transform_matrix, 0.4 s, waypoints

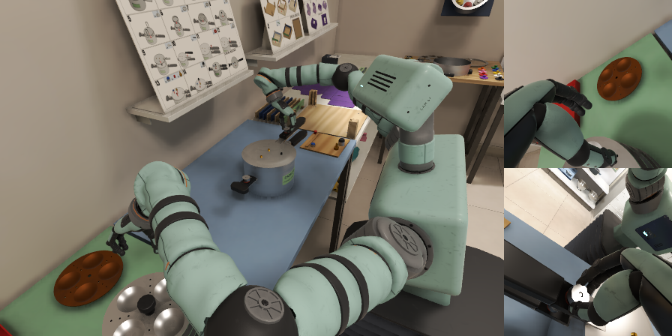R 525 -333 171, 0 0 -100, -95 31 0, 17, tips 12 23 104, 20 53 105, 6 52 105. L 543 385 217, 0 0 -100, -91 -41 0, 59, tips 12 -4 104, 18 -75 105, 3 -76 105. Base. Camera 113 611 685, 44 -70 -56, -87 -49 -5
right matrix: -0.306 -0.952 0.000 0.525 -0.952 0.306 -0.002 -0.333 0.002 0.000 -1.000 0.171; gripper: 0.017; thumb: 0.012 0.023 0.104; index: 0.020 0.053 0.105; middle: 0.006 0.052 0.105
left matrix: 0.414 -0.910 0.000 0.543 -0.910 -0.414 0.000 0.385 -0.001 0.000 -1.000 0.217; gripper: 0.059; thumb: 0.012 -0.004 0.104; index: 0.018 -0.075 0.105; middle: 0.003 -0.076 0.105
base: 0.000 0.000 0.000

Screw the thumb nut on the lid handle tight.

right matrix: -0.933 -0.359 0.001 0.524 -0.359 0.933 0.003 -0.336 -0.002 0.002 -1.000 0.170; gripper: 0.002; thumb: 0.018 0.049 0.094; index: 0.017 0.039 0.100; middle: 0.004 0.040 0.099
left matrix: 0.414 -0.910 -0.001 0.542 -0.910 -0.414 0.002 0.384 -0.002 0.000 -1.000 0.217; thumb: 0.012 -0.003 0.104; index: 0.018 -0.076 0.105
